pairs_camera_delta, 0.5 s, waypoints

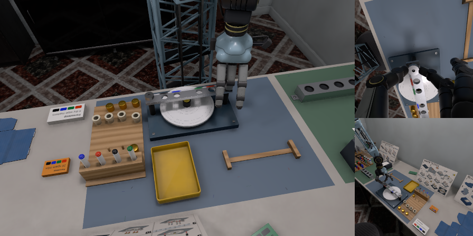R 164 -120 744, 5 64 77, -9 77 -63, 24, tips 0 -25 176, 30 98 175, 0 22 178, -30 95 176. Base. Camera 620, -6 -64 -77

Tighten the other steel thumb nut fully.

position x=+0 y=-1 z=+1 rotation rx=+3.2 ry=+38.6 rz=+47.2 grip=-14 thumb thumb_x=+0 thumb_y=+10 thumb_z=-3 index index_x=+0 index_y=-3 index_z=+1 middle middle_x=+0 middle_y=-14 middle_z=-5 ring ring_x=+0 ring_y=+0 ring_z=+0 | base forward=+0 left=+0 turn_left=+0.0
